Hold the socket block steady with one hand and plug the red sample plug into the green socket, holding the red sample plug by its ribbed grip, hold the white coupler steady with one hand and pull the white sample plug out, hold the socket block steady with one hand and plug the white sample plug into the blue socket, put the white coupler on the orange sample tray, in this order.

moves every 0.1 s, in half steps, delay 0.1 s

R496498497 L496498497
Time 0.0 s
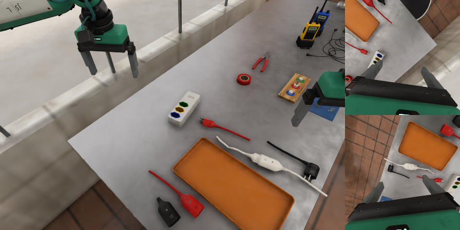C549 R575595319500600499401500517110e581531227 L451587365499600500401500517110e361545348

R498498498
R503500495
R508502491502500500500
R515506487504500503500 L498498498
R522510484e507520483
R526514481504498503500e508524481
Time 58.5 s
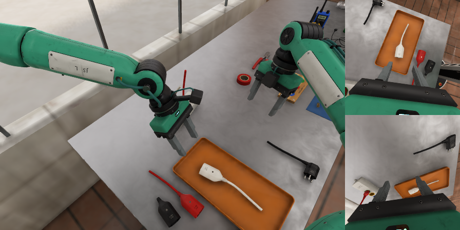C549 R559621360479597485555499416073e577581276 L500621326539588475446500416056e390547345

hold
hold
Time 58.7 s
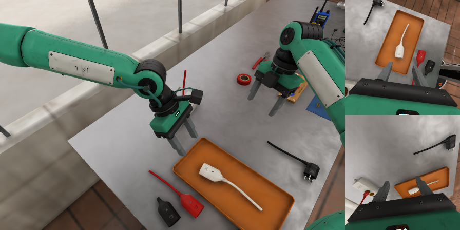C549 R559621360479597485555499416073e577581276 L501621326539588475446500416056e390547345

done
